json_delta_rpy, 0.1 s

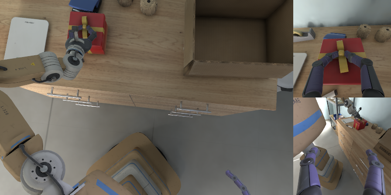R 321 -67 1150, -31 83 -46, 94 32 -4, 126, tips 0 -74 146, 0 74 147. L 339 671 956, 54 61 -58, 74 -67 -2, 10, tips 0 12 145, 0 -15 146. Camera 285 210 1877, 8 10 -99, 78 -62 0

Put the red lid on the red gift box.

{"left": {"position": {"x": 0.0, "y": 0.0, "z": -2.5}, "grip": 0.00}}
